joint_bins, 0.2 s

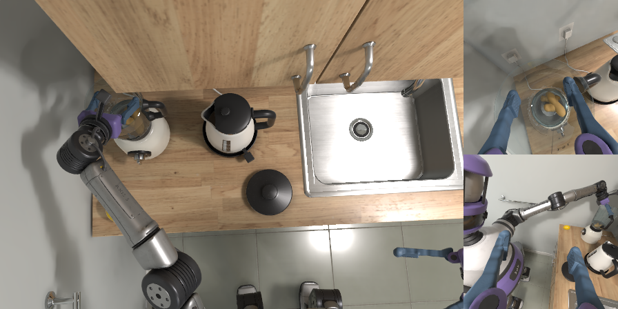R joints 91 25 -25 100 -56 87 9, 329 -68 544, -19 89 -41, 97 10 -22, 100. L joints 113 16 121 23 83 66 -52, 757 507 344, 72 -15 -68, -20 -98 0, 77. Torso joints 288. Camera 456 246 1247, 17 -2 -99, -5 -100 1

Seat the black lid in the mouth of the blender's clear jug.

128 128 128 128 128 128 128 255 128 128 128 129 128 128 128 197 128
